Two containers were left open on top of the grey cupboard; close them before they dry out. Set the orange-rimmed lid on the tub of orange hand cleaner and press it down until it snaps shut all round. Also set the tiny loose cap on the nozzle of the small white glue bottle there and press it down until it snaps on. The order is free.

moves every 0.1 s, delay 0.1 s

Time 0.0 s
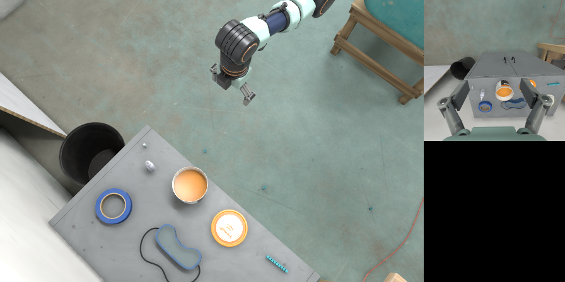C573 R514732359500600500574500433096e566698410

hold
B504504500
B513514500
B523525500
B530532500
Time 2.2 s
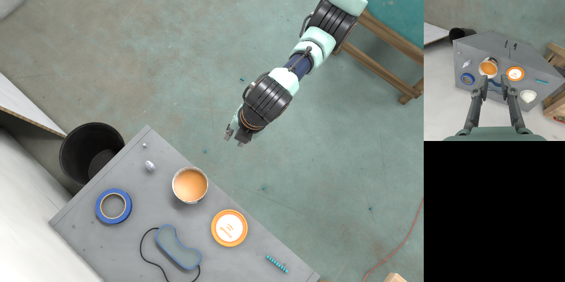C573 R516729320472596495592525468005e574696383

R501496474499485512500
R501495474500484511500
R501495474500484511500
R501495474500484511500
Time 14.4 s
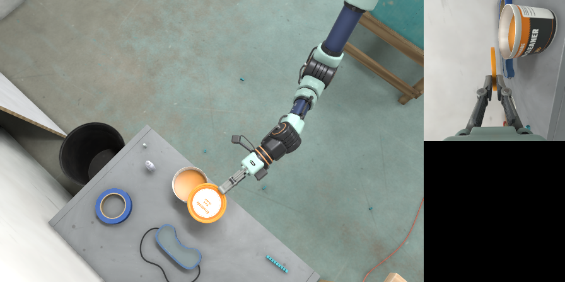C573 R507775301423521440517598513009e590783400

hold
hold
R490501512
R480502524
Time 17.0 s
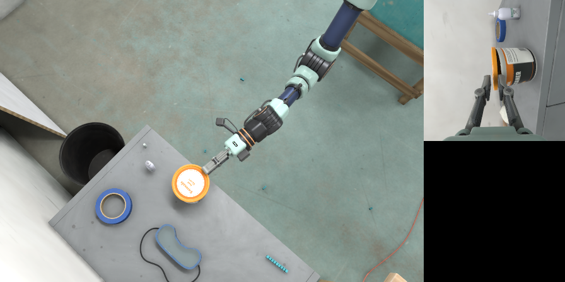C573 R498781317422520440516598512015e591786409

R502506502
R501507501
R500507500
R500506500
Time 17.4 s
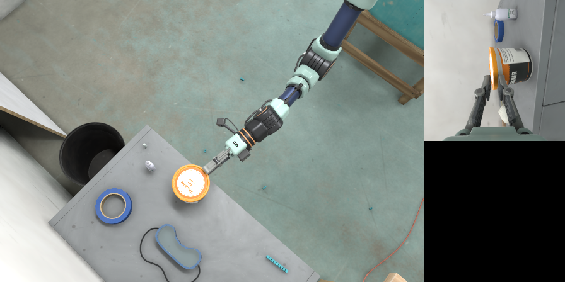C573 R499784317422520440516598512015e591787410

R501504501
R505501504501500499500
R508497506502500497500
R506487505505500493500
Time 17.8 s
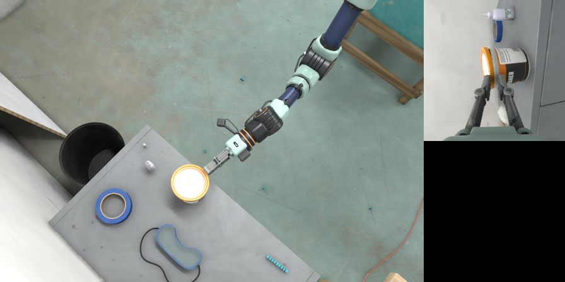C573 R500785318422521441516598513015e592787411

R500478500509500489485
R494476495511500487500
R491481492512500486500
R486488488512500485500
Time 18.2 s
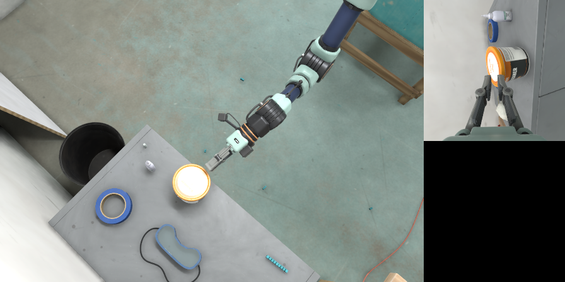C573 R499776318428542445533591526000e586783404

R481494485511500485500
R478497483511500486500
R479498484511500487500
R486498489507500491500
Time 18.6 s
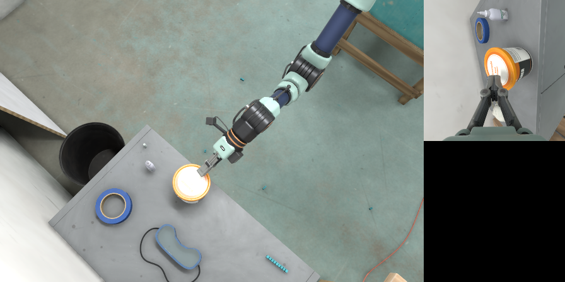C573 R492775312437561452548579537000e572771390

hold
hold
hold
R507501503496502507500
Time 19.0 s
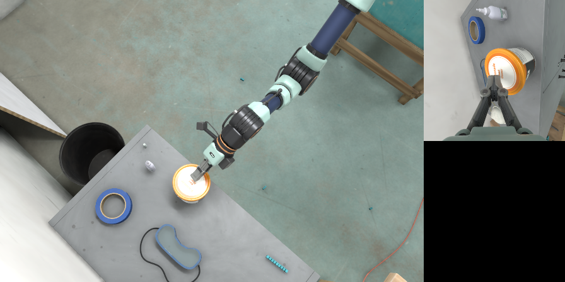C573 R489775310441566454553575540000e570768388

R516503508492503513500
R523505511489504516500
R521503510489504517500
R519502509489504517500
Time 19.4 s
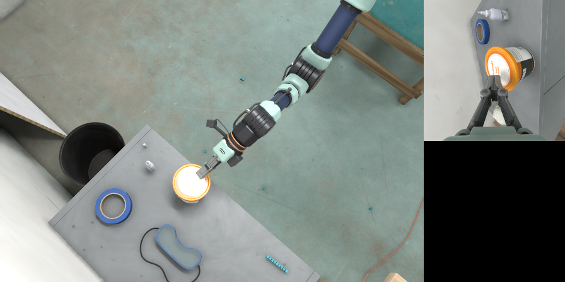C573 R496776313427547451538588528000e582779397

R520503510489504516500
R519503510489504516500
R517505508489504517500
R510510505488504518500
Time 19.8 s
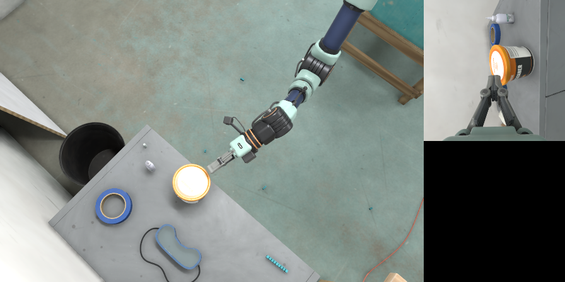C573 R503777317417526450521597515000e593786407

R502515501489504517528
R497519498490504516500
R497519496491503514500
R498516496494501509500
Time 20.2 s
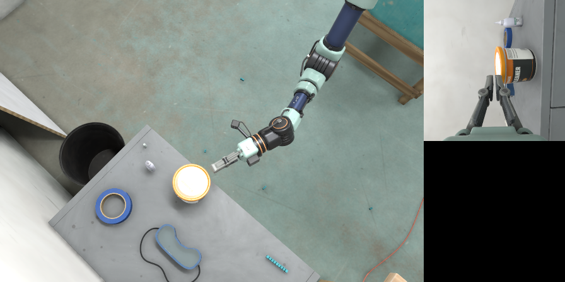C573 R503783317411499454499600500016e595787409

R497509497
R495504497
R494501497
R494500497
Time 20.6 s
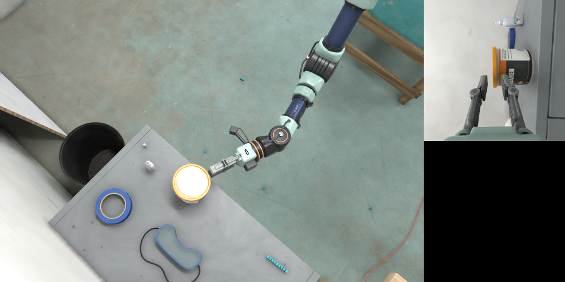C573 R502786316411493454494600497028e594786407

R494500497
hold
hold
hold
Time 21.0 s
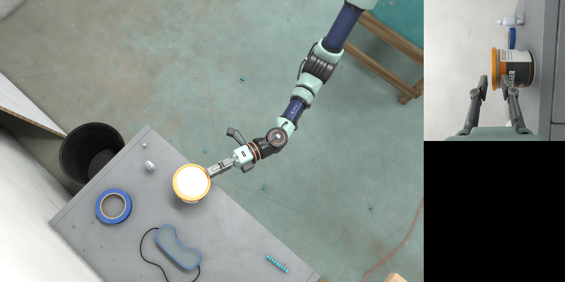C573 R500786315411493454494600497028e593786406

R500500500500500500472
hold
hold
hold
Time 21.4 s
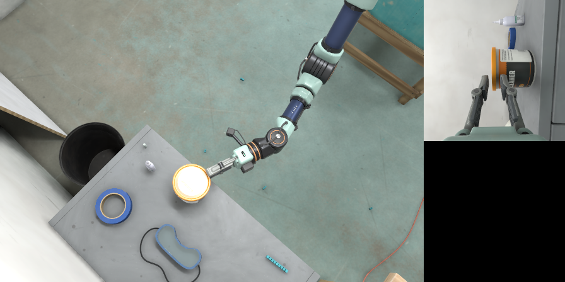C573 R500786315411493454494600497013e593786406

hold
hold
hold
hold
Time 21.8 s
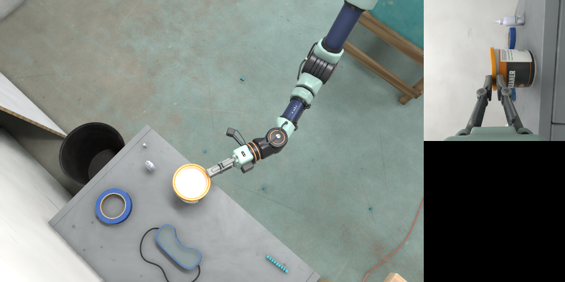C573 R500786315411493454494600497009e593786406

R500492500
R500485500
R500481500
R501481498501499499500
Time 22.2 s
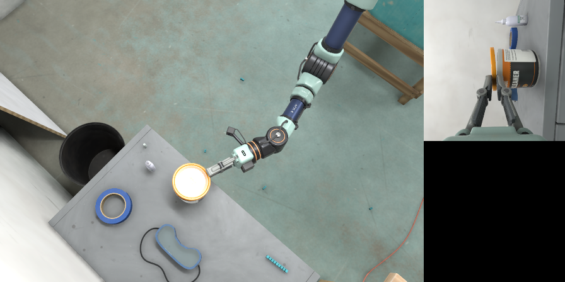C573 R500782315411493454494600497009e593786406

R505484492503497495500
R509488485505494492500
R512492481507492489500
R513495479508492488500
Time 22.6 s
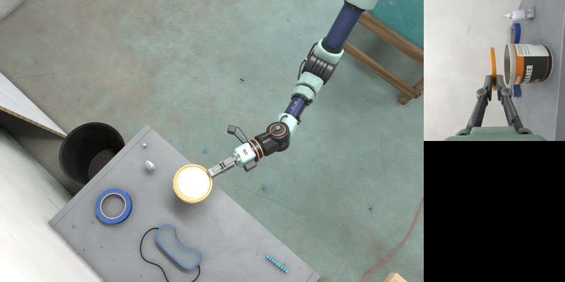C573 R503776310415505448504600503009e592785404

R515497478508491488500
R514497479508492489500
R509498487506494492500
hold
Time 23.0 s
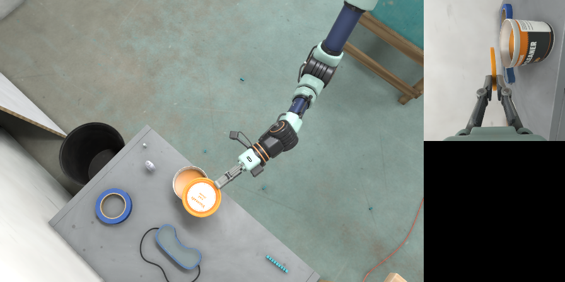C573 R508775302422522442517598513009e590783400

hold
hold
R489501512
R479503524
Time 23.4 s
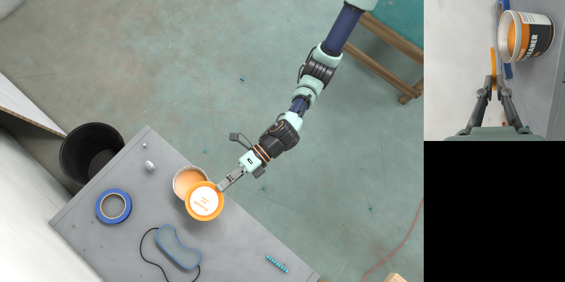C573 R508775302423524441519597515009e590783400

R474504531
R475503529
R482504521
R490506511
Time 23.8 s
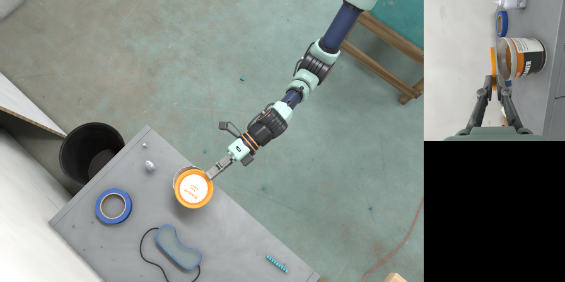C573 R498776314423524441519597515009e588785406

R497507504
R499507501
R500506501
R500504500
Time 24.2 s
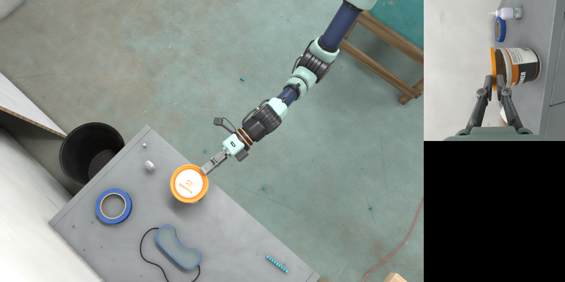C573 R497779316423524441519597515009e589785407

R501503501
R502502502
R504502503
R504501503499500501500
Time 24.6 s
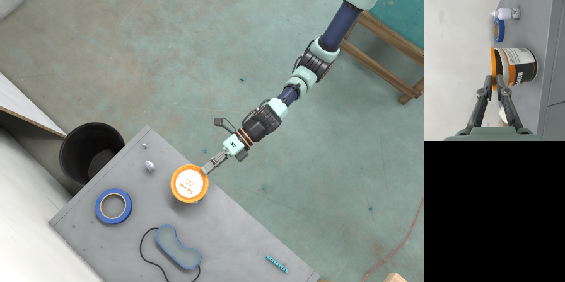C573 R497780316423524441519597515009e589786408

R503501502
R503501502499500501510
R502501501500500500506
R501501501500500500500
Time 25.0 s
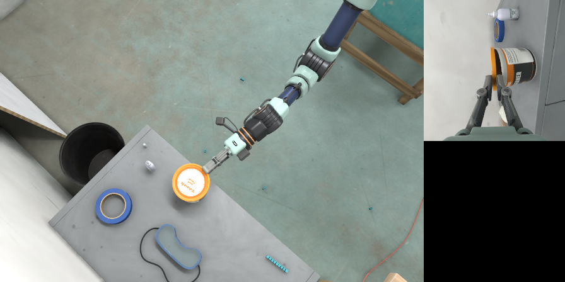C573 R498781317423522440517598513013e590786409

hold
hold
hold
R500501500
R501502501
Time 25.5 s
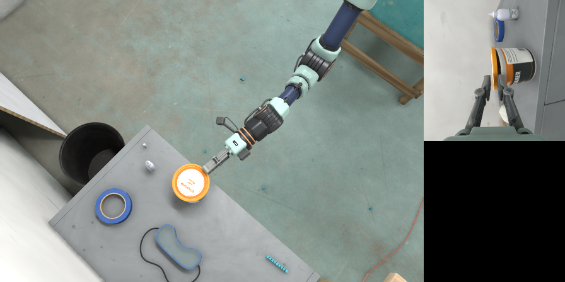C573 R498781317423522440517598514015e590786409

R501504501
R501505501
R501507500
R501507501
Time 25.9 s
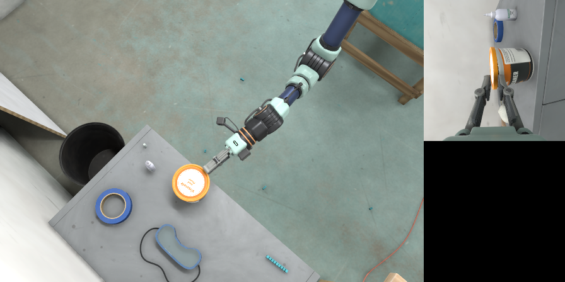C573 R499783317423522441517598514015e591787410

R501506501
R501504501
R505502503500500499500
R508498506502500498500
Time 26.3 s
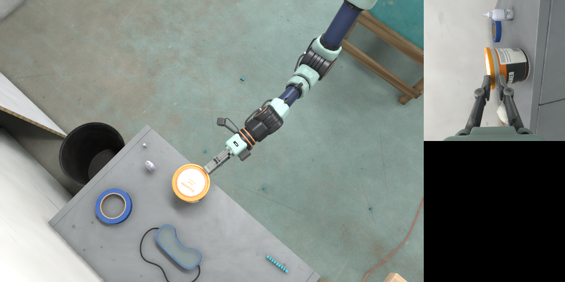C573 R499784318423522440517598513015e592787411

R506488505505500494500
R500478501509500489485
R494476495511500487500
R491480492511500486500
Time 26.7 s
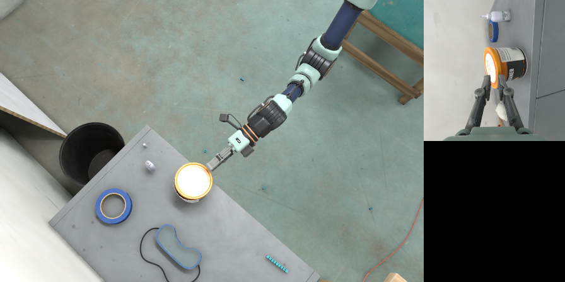C573 R500778319426537444529593523015e588785407

R486488488511500486500
R481493485511500486500
R478497482511500486500
R479499483510500487500
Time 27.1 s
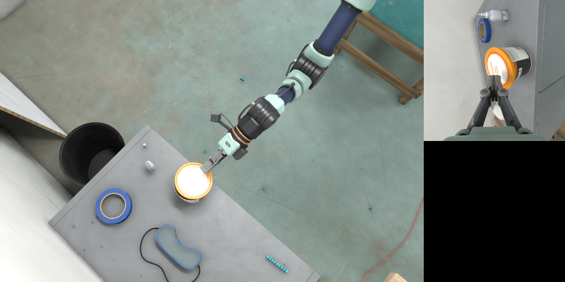C573 R494775314434556450544583534000e576775394

R487499489507500491500
hold
hold
hold
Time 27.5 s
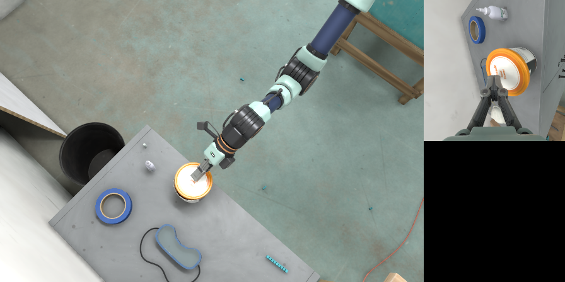C573 R490775311441567454553575541000e570769389

R507501502497503506500
R515502504493506512500
R521504506492507515500
R520503505491507516500
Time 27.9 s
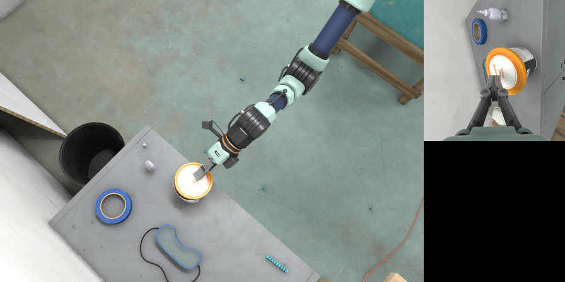C573 R494775312432558454547582534000e578776393

R519502504491507516500
R521503505491507516500
R521502505492507516500
R520502505491507516500
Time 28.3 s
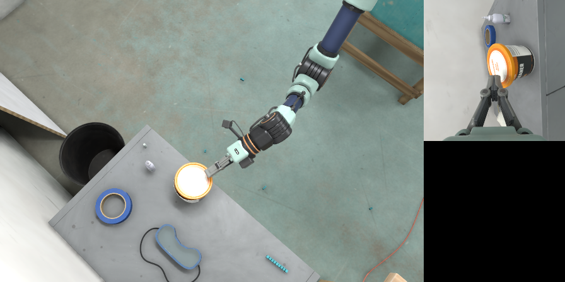C573 R503776314416534457528594519000e589783400

R517504505491507516500
R512508504491507516500
R505512501492507516500
R499516499492507516528
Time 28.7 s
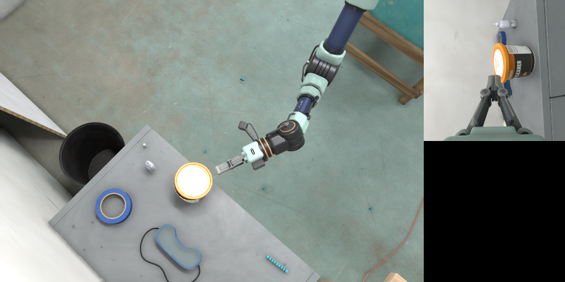C573 R508779315408512462511599507000e595786404

R496517498492506515500
R496516498494504511500
R497512498496502506500
R496507498498501503500
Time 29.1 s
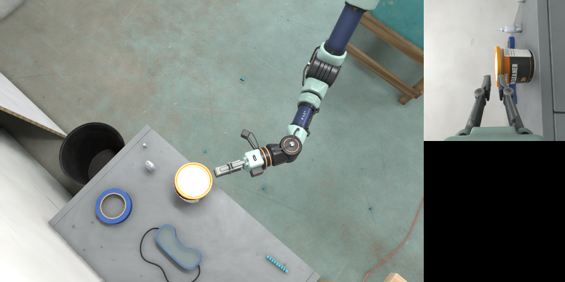C573 R506786315405491470492600497028e594784401

R494503498
R493502498
R494500498
R495500498
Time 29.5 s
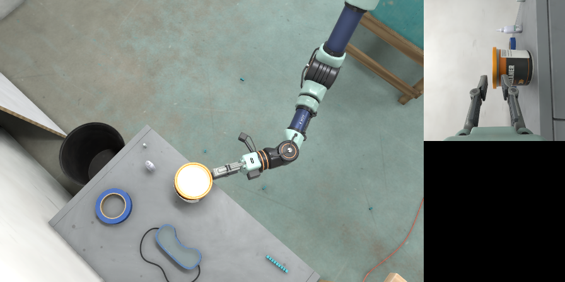C573 R504787314405490470491600497028e593783399

R496500499
hold
hold
R500500500501500500472
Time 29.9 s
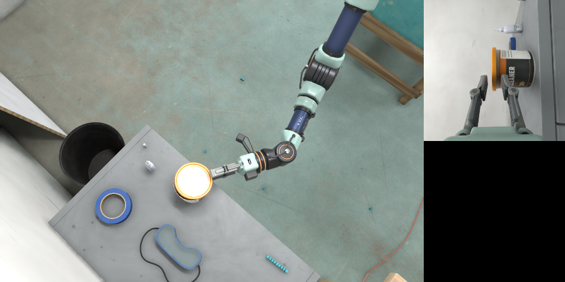C573 R503787313405490470491600497028e592783399

R500500500
hold
hold
hold
hold
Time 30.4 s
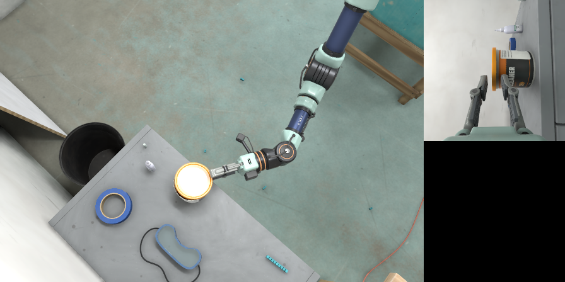C573 R503787313405491470491600498023e592783399

hold
hold
hold
hold
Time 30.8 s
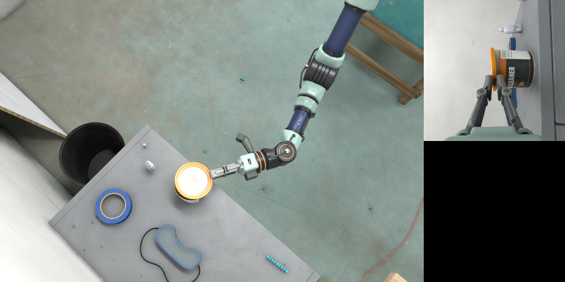C573 R503787313405491470491600498009e592783399

hold
hold
R500490500
R500481500500500499500
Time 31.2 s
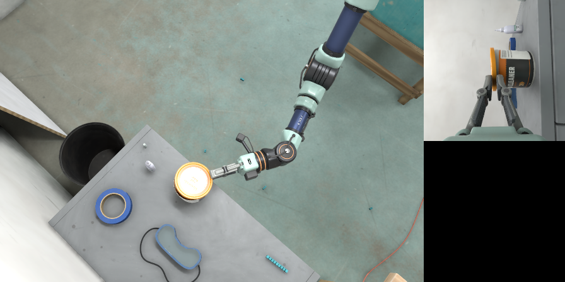C573 R503786314405491470491600498009e592783399

R501477498501498498500
R503480495502496496500
R505485491504492493500
R507490486505488490500
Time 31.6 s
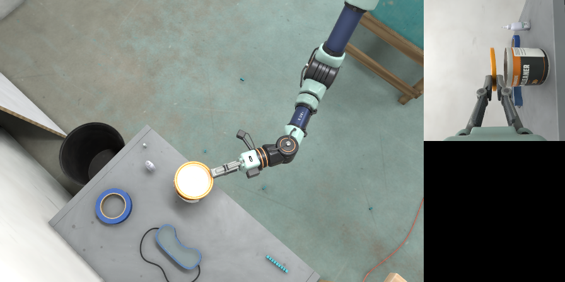C573 R504777311407498464498600500009e593784400

R508495485506486489500
R509496484506485488500
R509497484507484487500
R508497485506486488500
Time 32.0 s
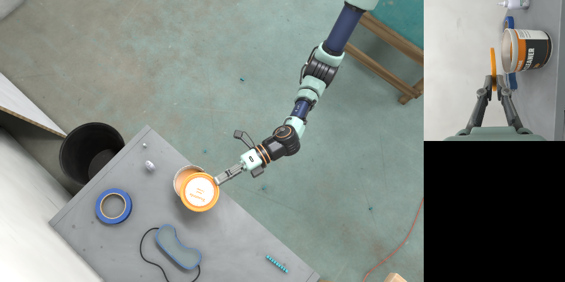C573 R507776305417516447513599510009e592784401

R505498490504490492500
hold
hold
R500500500
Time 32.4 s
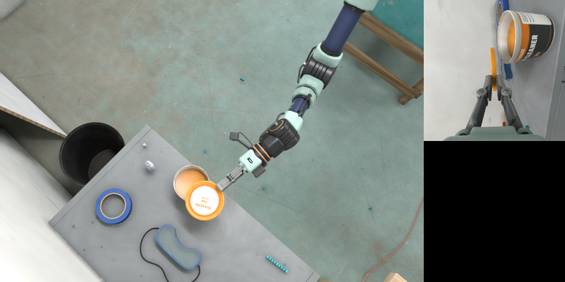C573 R508775303423524441519597515009e590783400

R498500502
R490501512
R480503523
R475503529500500501500
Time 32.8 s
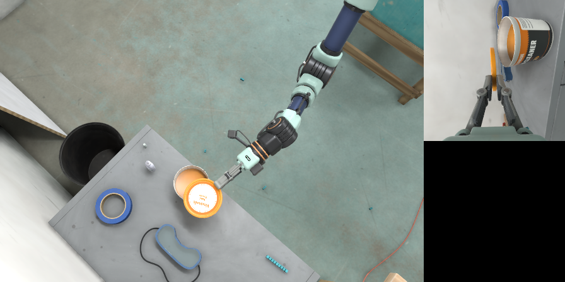C573 R503776309423524441519597515009e590784403

R476503528
R482504521
R490506512
R496506504
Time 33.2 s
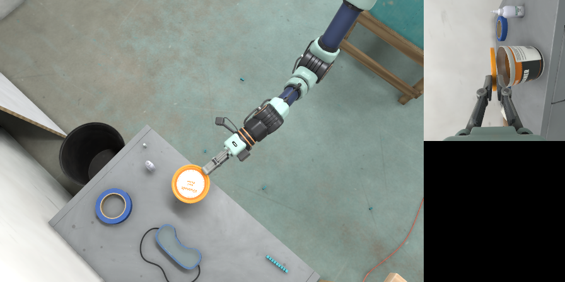C573 R497777316423523441518597514009e589785407

R499507502
R500507500
R501506500
R502503501
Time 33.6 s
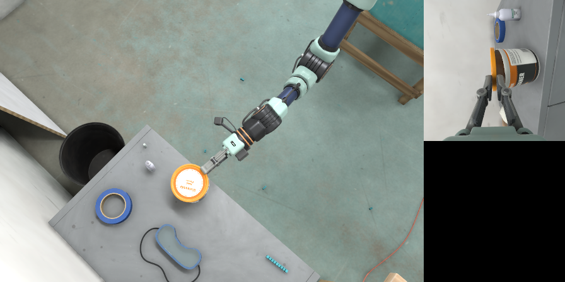C573 R497780316423523441518597514009e589786408

R503502502
R503501503
R503501503499500501500
R503501502
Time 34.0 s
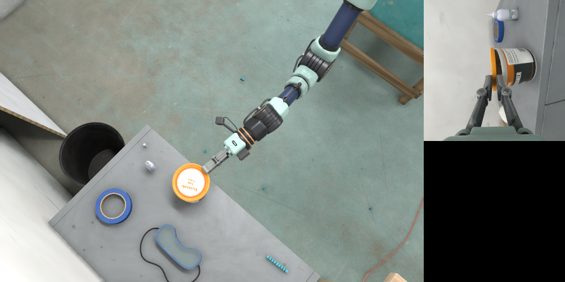C573 R498781317423522441518597514009e590786409

R502501502499500501510
R502501501500500501506
R501501501500500500500
R500500500
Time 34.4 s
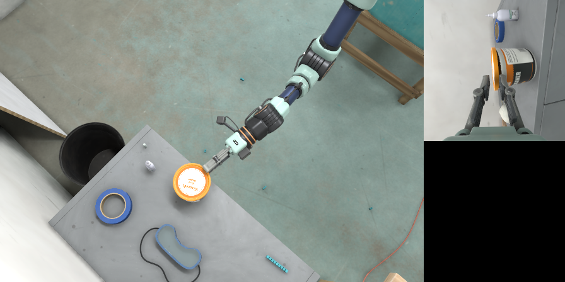C573 R499781318423522440517598513015e591787410

hold
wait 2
R501501500
R501502501
R502504501
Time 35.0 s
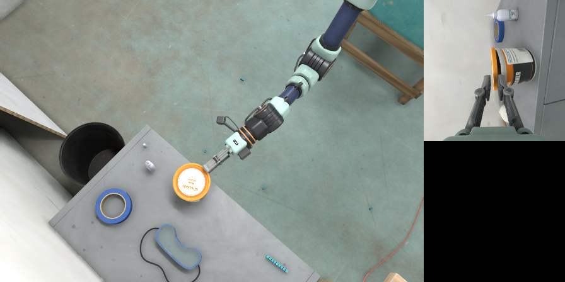C573 R499781318423522440517598513015e591787410

R501506501
R501507500
R501507501
R501506500
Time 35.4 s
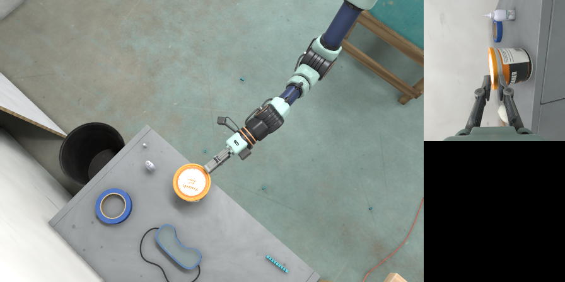C573 R499784318423522441517598513015e592787411

R501505501
R504501504
R507496507502500498500
R506487505505500493500
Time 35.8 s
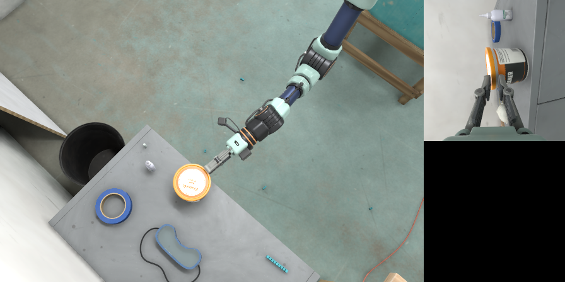C573 R500785319423522441517598513015e593788412

R501478500509500489485
R495476495511500487500
R491481492511500486500
R485488488511500486500
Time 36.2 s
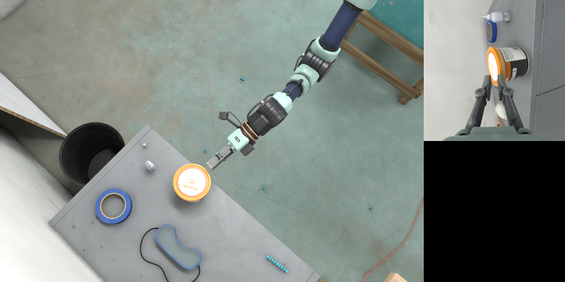C573 R501777319427540444532591525004e586783404

R481494484511500486500
R478497482511500486500
R480498483510500487500
R487498490507500492500
